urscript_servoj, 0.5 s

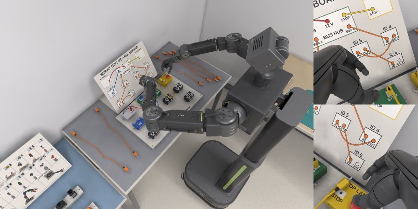R joints 68 31 -89 71 72 -33 42, 635 -88 897, -10 37 -92, 98 17 -4, 18, tips 12 18 105, 13 61 105, 5 36 62, -8 33 55, -18 33 50. L joints 75 34 -96 81 55 -34 73, 634 83 934, 0 -43 -91, -100 0 0, 19, tips 13 -18 105, 13 -61 105, 6 -37 62, -8 -34 56, -17 -33 50. Torso joints 789. Base. Camera -21 725 2067, 37 -40 -84, -75 -66 -2
servoj([1.1936, 0.5458, -1.5601, 1.2338, 1.2548, -0.5805, 0.7279]) # right
rq_move(197) # right
set_thumb([0.012, 0.018, 0.105]) # right
set_index([0.013, 0.061, 0.105]) # right
set_middle([0.005, 0.036, 0.062]) # right
set_ring([-0.008, 0.033, 0.055]) # right
set_little([-0.018, 0.033, 0.050]) # right
servoj([1.3139, 0.6020, -1.6830, 1.4222, 0.9626, -0.5981, 1.2797]) # left
rq_move(196) # left
set_thumb([0.013, -0.018, 0.105]) # left
set_index([0.013, -0.061, 0.105]) # left
set_middle([0.006, -0.037, 0.062]) # left
set_ring([-0.008, -0.034, 0.056]) # left
set_little([-0.017, -0.033, 0.050]) # left
set_torso([0.789])
set_base([0.000, 0.000, 0.0000])

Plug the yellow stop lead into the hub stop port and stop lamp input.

servoj([1.1933, 0.5451, -1.5600, 1.2324, 1.2559, -0.5803, 0.7266]) # right
rq_move(200) # right
set_thumb([0.012, 0.019, 0.105]) # right
set_index([0.013, 0.060, 0.106]) # right
set_middle([0.005, 0.037, 0.062]) # right
servoj([1.2254, 0.5149, -1.6873, 1.2541, 0.9474, -0.5029, 1.2374]) # left
rq_move(195) # left
set_thumb([0.013, -0.018, 0.104]) # left
set_little([-0.018, -0.033, 0.050]) # left
set_base([0.000, 0.000, 0.0001])
